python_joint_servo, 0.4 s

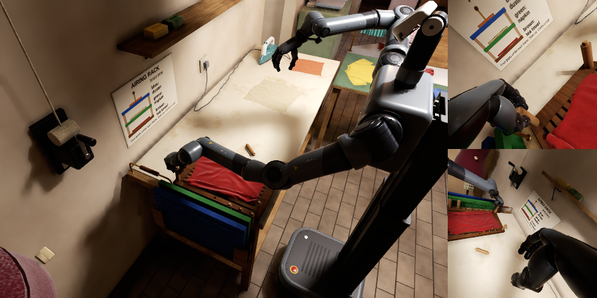R joints 91 109 -81 133 104 -49 8, 500 -258 1261, 0 0 -100, 81 58 0, 40, tips 17 19 124, 26 75 125, 6 75 125, -15 75 121. L joints 43 27 -27 50 39 -44 4, 756 285 944, 5 0 -100, -98 17 -5, 10, tips 17 -35 123, 25 -61 124, 6 -61 124, -14 -42 56. Torso joints 812. Base. Camera 169 935 1885, 35 -64 -69, -88 -48 0
right.servo_j([1.582, 1.903, -1.414, 2.320, 1.820, -0.852, 0.147])
right.gripper.move(0.040)
right.move_thumb(0.017, 0.019, 0.124)
right.move_index(0.026, 0.075, 0.125)
right.move_middle(0.006, 0.075, 0.125)
right.move_ring(-0.015, 0.075, 0.121)
left.servo_j([0.755, 0.474, -0.479, 0.874, 0.685, -0.771, 0.065])
left.gripper.move(0.010)
left.move_thumb(0.017, -0.035, 0.123)
left.move_index(0.025, -0.061, 0.124)
left.move_middle(0.006, -0.061, 0.124)
left.move_ring(-0.014, -0.042, 0.056)
torso.move(0.812)
base.move(0.000, 0.000, 0.000)

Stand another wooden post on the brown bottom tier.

left.servo_j([0.759, 0.467, -0.481, 0.855, 0.689, -0.759, 0.058])
left.gripper.move(0.000)
left.move_thumb(0.021, -0.062, 0.112)
left.move_index(0.024, -0.047, 0.119)
left.move_middle(0.006, -0.048, 0.118)
left.move_ring(-0.013, -0.043, 0.056)
